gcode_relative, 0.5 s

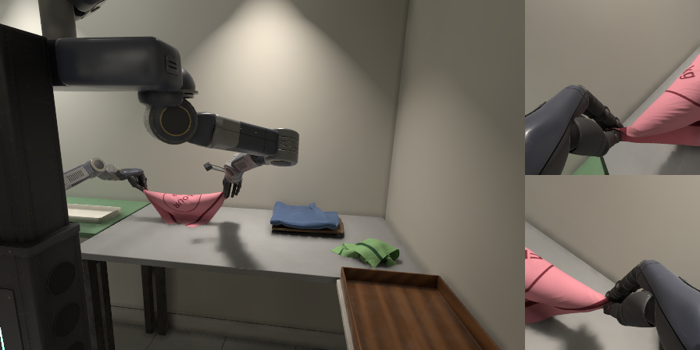R 625 -187 916, 26 23 -94, 94 17 30, 0, tips 15 46 124, 23 52 126, 6 53 127, -13 47 122, -28 48 109. L 623 190 921, 46 -20 -87, -80 34 -50, 0, tips 14 -42 124, 22 -49 125, 6 -48 126, -13 -47 122, -28 -49 109. Base. Camera -549 -515 1259, 97 14 -21, 15 -99 2

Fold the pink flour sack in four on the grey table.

T1 G91 G1 X36.4 Y-0.3 Z-34.4 A-1.6 B-0.4 C-0.6 S0.5
T2 G91 G1 X36.2 Y0.5 Z-32.0 A0.6 B1.5 C2.0 S0.3
